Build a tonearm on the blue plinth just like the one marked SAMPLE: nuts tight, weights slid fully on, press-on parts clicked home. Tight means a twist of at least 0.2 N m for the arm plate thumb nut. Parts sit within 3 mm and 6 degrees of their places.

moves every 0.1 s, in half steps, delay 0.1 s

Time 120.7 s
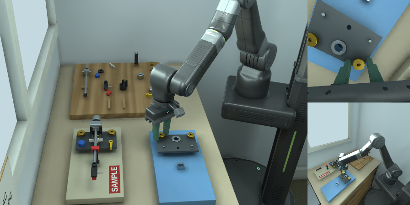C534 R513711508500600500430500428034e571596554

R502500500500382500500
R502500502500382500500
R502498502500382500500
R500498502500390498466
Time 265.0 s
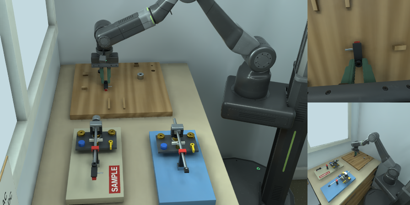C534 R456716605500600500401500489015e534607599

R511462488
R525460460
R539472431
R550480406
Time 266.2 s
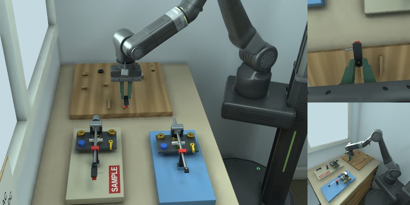C534 R482704554500600500401500489015e556594577

R560484392
R560484392
R560486392
R560486392
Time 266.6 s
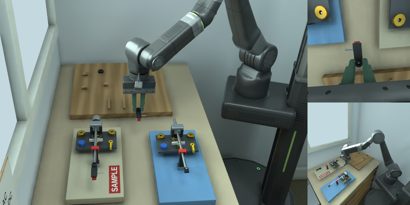C534 R495701530500600501401500490015e564593567

R558486392
R558486392
R560486392
R560486392
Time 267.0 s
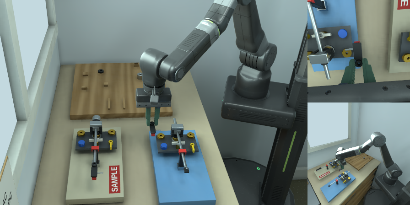C534 R508698503500600501401500490015e572596554

R558484392
R558486392
R558486392
R556488397
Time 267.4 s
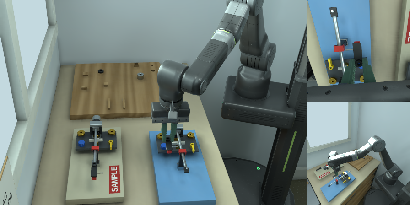C534 R521695479500600501401500490015e578602542

R552488407
R539490431
R524492456
R510496480
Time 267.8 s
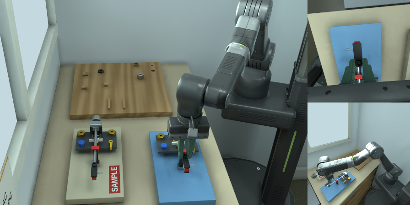C534 R530693462500600501401500490015e581608534

hold
hold
hold
hold
hold
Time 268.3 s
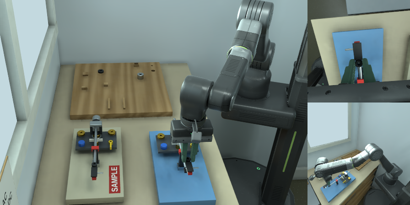C534 R531692459500600500401500490015e582609533

R499498504
hold
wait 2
R500516502
R500532502
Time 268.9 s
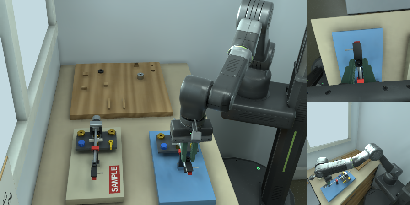C534 R531692459500600500401500490015e582609533

R500532502
R500522502
R502516502
R502512502
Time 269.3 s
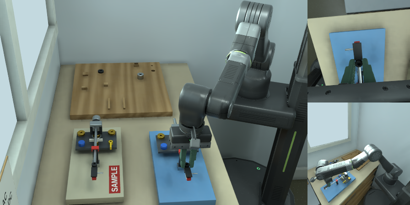C534 R531699459500600500401500490015e581611532

R502506502
hold
hold
R500498502500502500529
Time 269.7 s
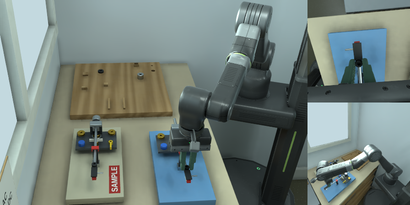C534 R531701459500600500401500490015e581611531

hold
hold
hold
hold
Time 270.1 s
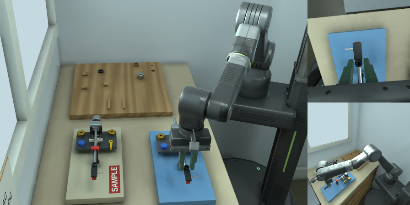C534 R531701459500600500400500491043e581611531

hold
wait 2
R500502502498498508500
R500506502496498518500
R500510502496496530500
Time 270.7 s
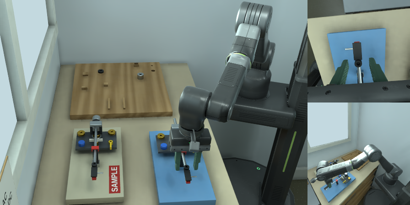C534 R531701459498600500400498490044e581611532

R498512502496496540500
R498510502494496546500
R496504501494494550500
R496500501494494550500
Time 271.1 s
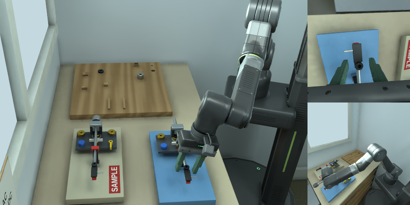C534 R530704459471596497405471488044e589606533

R498498502492494549500
R498496500492494549500
R498496500490494549500
R496498501490494549500
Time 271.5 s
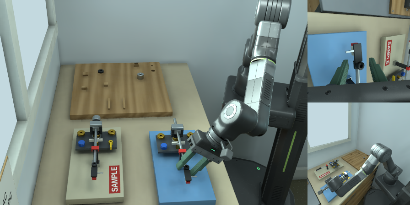C534 R530703459439579490422438487044e595604533

R498496502490494549500
R498494500490494549500
R498494500488492549500
R496494499488492549500
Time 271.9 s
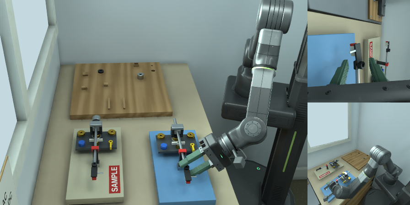C534 R529703459416551483450414489044e595608530

R496496499488494547500
R498496500489494545500
R500494502487496542500
R500494502489496532500
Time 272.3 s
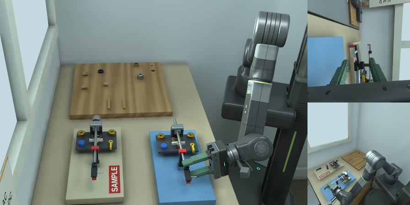C534 R529702459405518475483402495044e593617523

R498496502494498521460
R497496504498500510460
R498498502499500504460
R500498502
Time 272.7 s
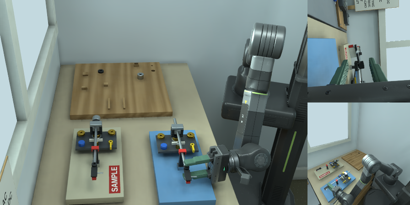C534 R529702459404500473500400500044e591623520

R500500502500500500469
hold
hold
hold
